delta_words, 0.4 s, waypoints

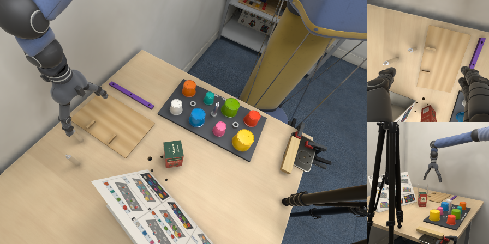R -304 603 373, 0 100 1, 41 -1 91, 152, tips 0 -89 178, 15 89 179, -15 89 179. Base. Camera 783, 6 87 49, 100 -7 0

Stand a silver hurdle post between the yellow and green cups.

R left 2 near 1 tipaway 0 close 16t500510499i500490500m500489500 B500500500
